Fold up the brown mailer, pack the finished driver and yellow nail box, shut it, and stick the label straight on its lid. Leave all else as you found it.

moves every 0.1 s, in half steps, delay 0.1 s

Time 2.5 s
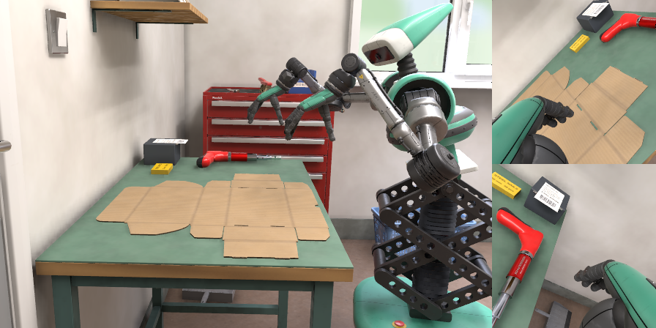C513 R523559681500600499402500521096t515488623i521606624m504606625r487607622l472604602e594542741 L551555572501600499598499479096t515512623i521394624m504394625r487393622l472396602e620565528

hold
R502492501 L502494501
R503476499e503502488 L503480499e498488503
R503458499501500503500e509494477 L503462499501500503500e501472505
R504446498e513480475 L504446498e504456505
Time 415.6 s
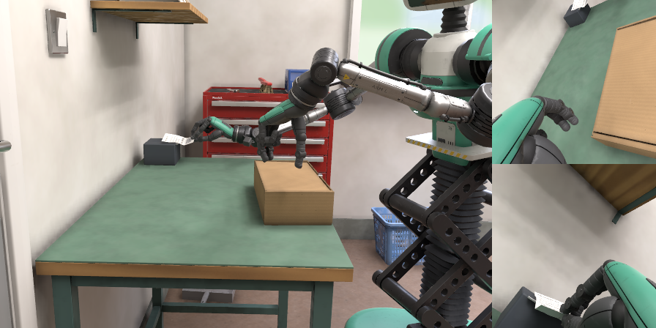C513 R463571658412547502453412501000t515538624i523547625m506552625r490542556l478542551e593541683 L526554493500600500571500430070t515496624i524411625m506411625r490459566l478461560e621526471

R549472499
R555462498
R559458498
R562454498
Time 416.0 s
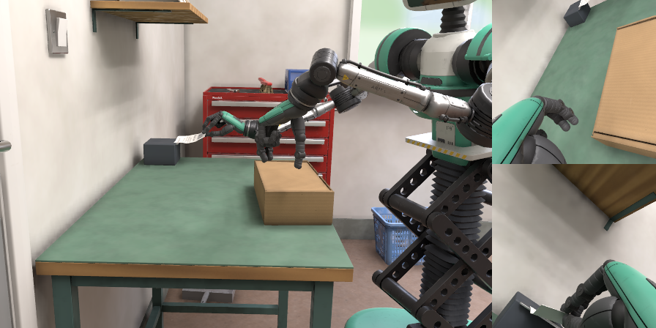C513 R473564658412547502453412501000t514538624i523549625m506552625r490543556l478542551e600533693 L526555493500600500571500430070t515496624i524411625m506411625r490459566l478461560e621526471

R564454499e520416545
R548464498
R523482500
R504496500
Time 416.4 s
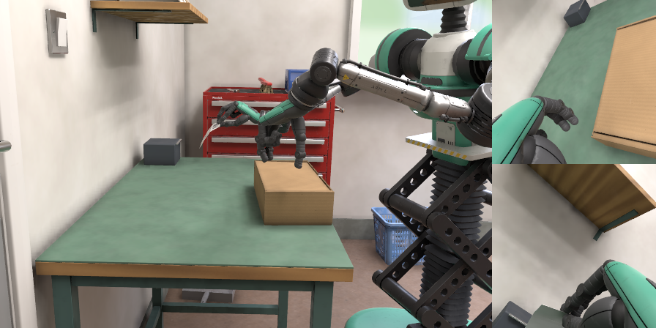C513 R485556657412547502453412501000t514538624i523549625m506552625r490543556l478542551e603520699 L526554493500600500571500430070t515496624i524411625m506411625r490459566l478461560e621526471

hold
hold
hold
hold
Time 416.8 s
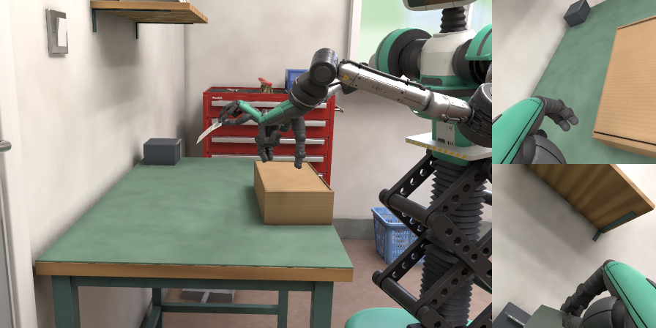C513 R484556657412547502453412501000t514538624i523549625m506552625r490543556l478542551e603520699 L526555493500600500571500430070t515496624i524411625m506411625r490459566l478461560e621526471

R501496503
hold
hold
hold
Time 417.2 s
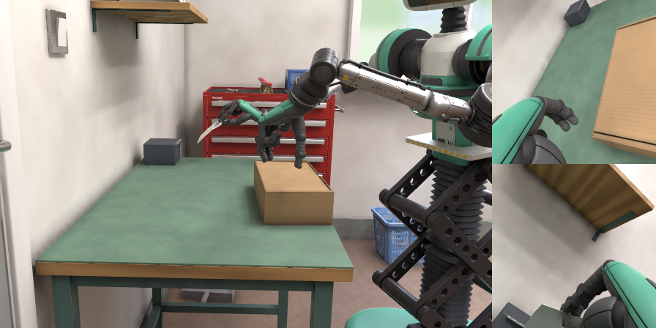C513 R485556658412547502453412501000t514538624i523549625m506552625r490543556l478542551e603519699 L526555493500600500571500430070t515496624i524411625m506411625r490459566l478461560e621526471

R524494463500498500500 L503506525495514497500t500494500i500507500m500506500
R552488426 L506512552490526494500t500489500m500511500
R565486408500498500500 L506514567487532490500t500495500i500507500m500505500
R564486410 L507516565486532489500t500496500i500506500m500505500
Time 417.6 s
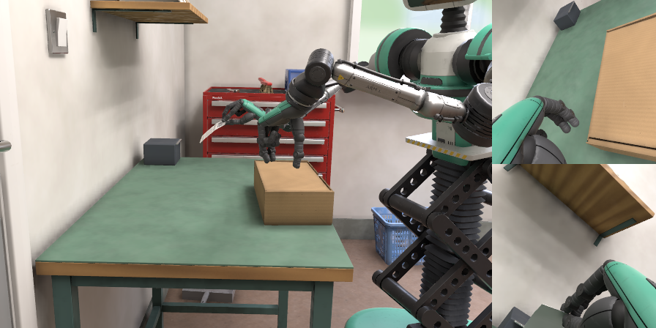C513 R491554648412547501453412500000t514538624i523549625m506552625r490543556l478542551e603519700 L526556500503600495562495422056t515488624i524417625m506419625r490459566l478461560e617526474

R564486410500498500500 L507516565485532491500i500502501m500501500
R564486410 L508514561486530492500t501489499i500505500m500506499r500500498l501500499
R564484410500496500500 L504508540494520494500t500497500i500501500m500501500r500501500l501500500
R562484409e499552478 Lt500492499i500505499m500505499r500500499l500500499
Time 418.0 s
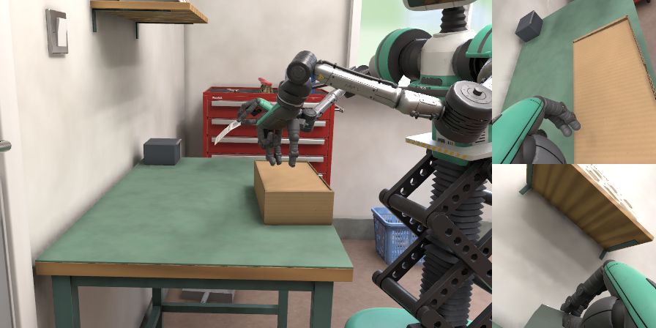C513 R504552630412547501453412500000t514539624i523549625m506552625r490543556l478542551e604527698 L528559512507599484543483411045t515482624i524422625m506423625r490459565l479461559e610526480

R562484409e497560470 L502500501500502500500t500503500i500499500m500499500r500500501l500500501
R563484407499498502500
R557488406499496502500
R547492402
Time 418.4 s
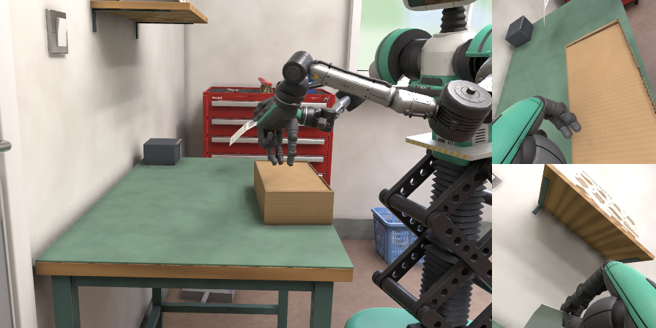C513 R518548611412547499453412499000t514539624i523549625m506552625r490543556l478542551e604542689 L528559513507598484541483411046t515483624i524422625m506422625r490460566l479461560e610525480

R540496398500496500500e490582424
R536498393e486574415
R534500394e488566408
R534500394500496500500e490558405 L501498498
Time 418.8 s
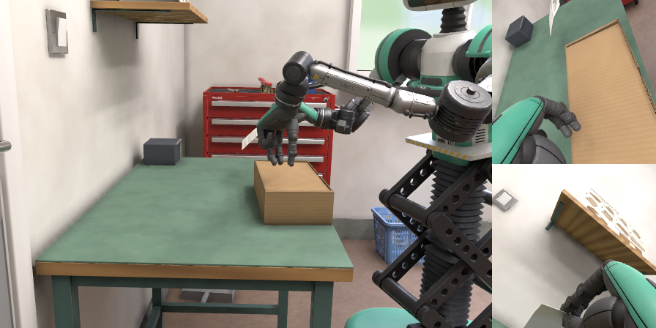C513 R526548590412547498453412499000t514539624i523549625m506552625r490543556l478542551e602558671 L528559513507598484542483411047t515484624i524422625m506422625r490460566l479461560e610525480

R535500395e492548404
R534500397500496500500e493540403
R533500396e496532402
R531504395t501508497i501500499m500496498e497524400
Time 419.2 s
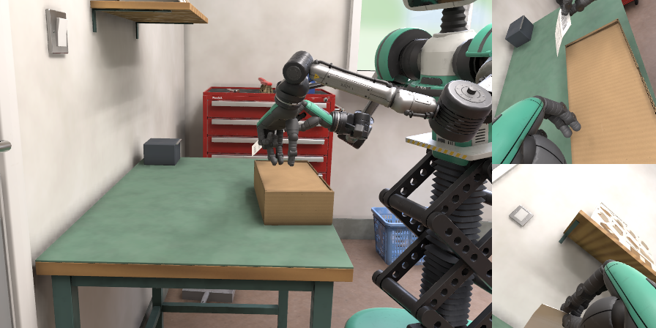C513 R533548568412547497453412497000t514539624i523549625m506552625r490543556l478542551e601567651 L528559513507598484542483411047t515484624i524422625m506422625r490460566l479461560e610526480

R527508393499498502500
R523512400
R515510437
R505502477
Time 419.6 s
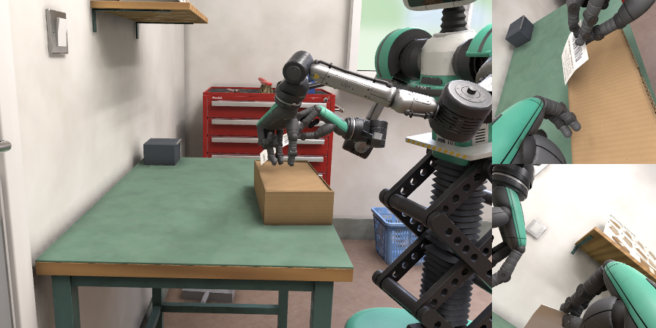C513 R538549547412546496454411498000t515538624i524548625m506551624r490543556l478542551e601569632 L528559513507598484542483411047t515484624i524422625m506422625r490460566l479461560e610525480

hold
hold
hold
hold
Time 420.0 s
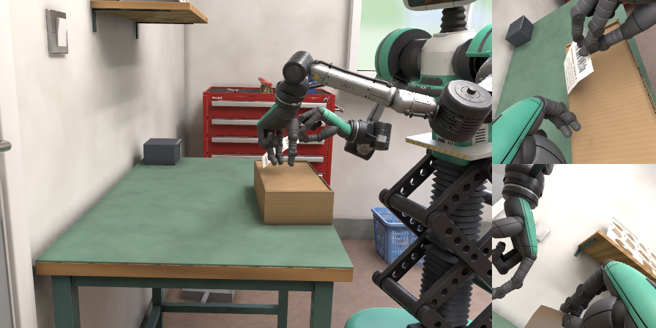C513 R538550546412547496453412498000t515538624i524548625m506551624r490543556l478542551e601569632 L528559513507598484542483411047t515484624i524422625m506422625r490460566l479461560e610525480

R500502500
hold
hold
hold
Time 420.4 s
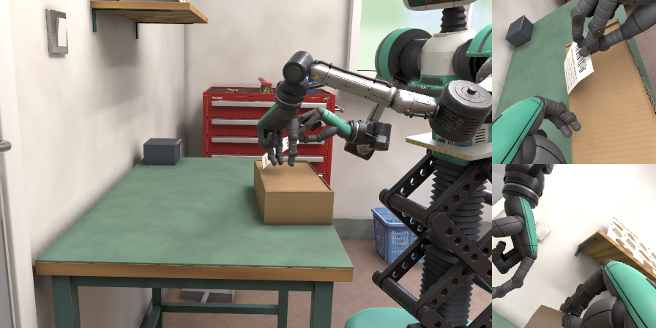C513 R538550546412547496453412497000t515538624i524548625m506551624r490543556l478542551e601569632 L528559513507598484542483411047t515484624i524422625m506422625r490460566l479461560e610525480

R502508501489498498500
R503516502478494498500
R502520504472494500500
R502520504474494501500
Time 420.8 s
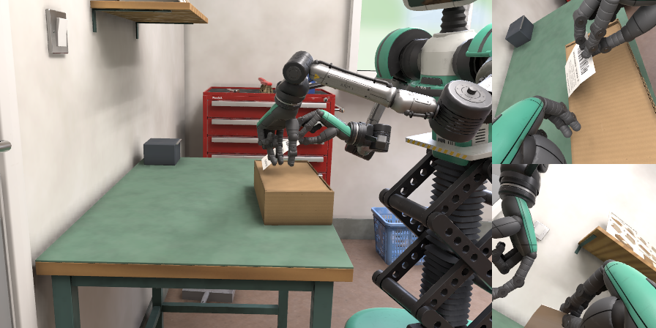C513 R539552546412547489453412505000t515538624i524548625m506551624r490543556l478542551e603570634 L528559513507598484542483411047t515484624i524422625m506422625r490460566l479461560e610525480

R502514501484496500500
Rt502509497i500501500
R500498500
hold
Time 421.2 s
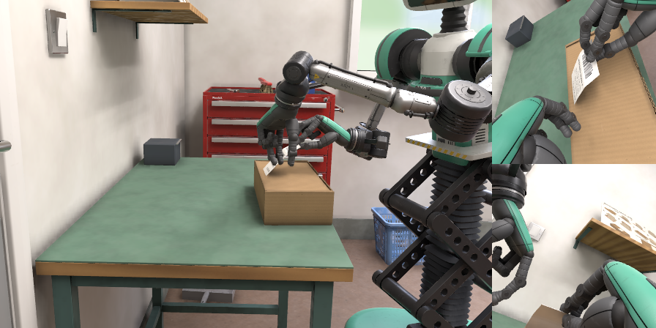C513 R539554546413545482453413513000t515538624i523548625m506551624r490543556l478542551e603570636 L528559513507598484542483411047t515484624i524422625m506422625r490460566l479461560e610525480

hold
hold
R505510503 L499500506
R509520505 L498504515
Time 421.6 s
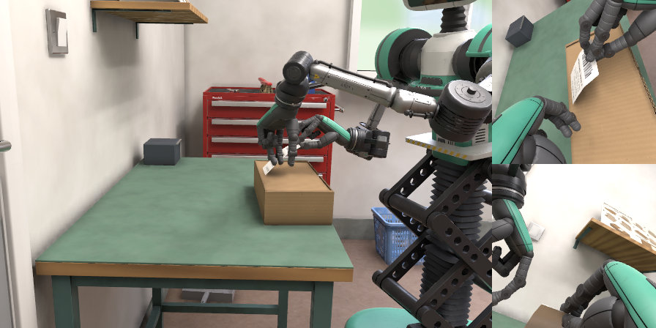C513 R539554546413545483453413513000t515538624i523548625m506551624r490543556l478542551e604570636 L528559513507598484542483411047t515484624i524422625m506422625r490460566l479461560e610526480

R514526504 L498510538
R515528502e504502505 L498516562
R515530502 L497518578
R513530501 L496518580
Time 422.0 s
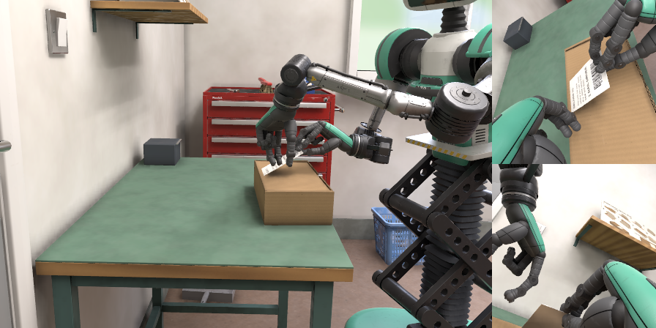C513 R542560547412545483453413513000t515538624i523548625m506551624r490543556l478542551e605571637 L527562522507598484542483411047t515484624i524422625m506422625r490460566l479461560e608528484

R513528501 L496516577
R513526501 L496518572
R513524501 L498522553
R511522502 L499526532
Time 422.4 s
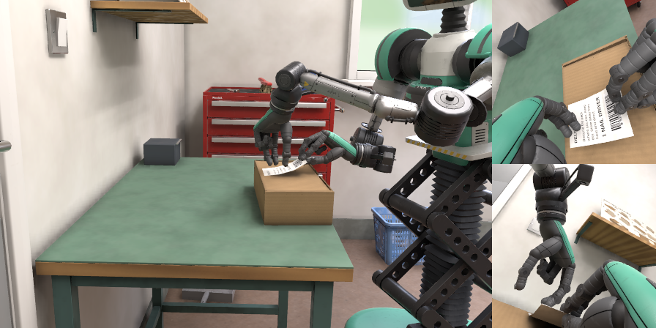C513 R544566547412545483453413513000t515538624i523548625m506551624r490543556l478542551e607571638 L527566538507598484541482411048t515484624i524422625m506422625r490460566l479461560e605530490

R507512500 L499526513
L500520504e503502499
L501516498
L501516498
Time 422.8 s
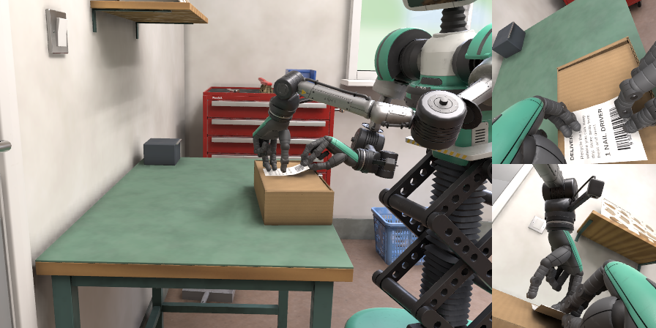C513 R545568547412545483453413513000t515538624i523548625m506551624r490543556l478542551e608571638 L526570540507599484542483411047t515484624i524422625m506422625r490460566l479461560e605531491

L501516498m500499501
Li500498501
Lm500497501
Li500496501
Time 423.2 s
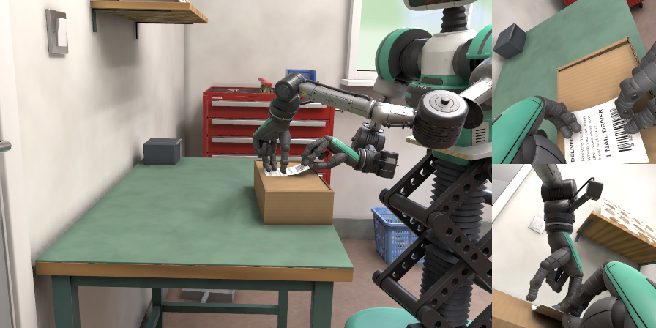C513 R546568547412545483453413513000t515538624i523548625m506551624r490543556l478542551e608571638 L526570541506599486542484410045t515484624i523424625m506424625r490460566l479461560e605531491

Rt501507498m500498499 Lm500496501
R499496497t500502499m500499499 Li501495501
R499492497t500499500m500501500 Lm500495501
R499492497t500499500i500502501 Li501495501
